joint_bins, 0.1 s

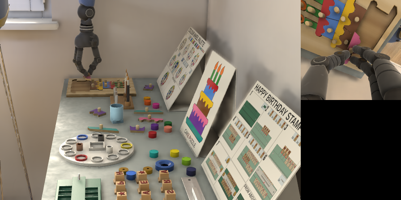R joints 85 -17 -116 92 -67 -6 2, 485 330 70, 0 -1 -100, -96 -29 0, 1, tips 0 -13 176, 15 13 179, -15 8 176. Torso joints 824. Camera 292 -1867 648, 21 93 -31, 98 -21 2

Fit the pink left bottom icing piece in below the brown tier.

128 128 128 128 128 128 128 0 128 128 128 128 128 128 128 128 128 128
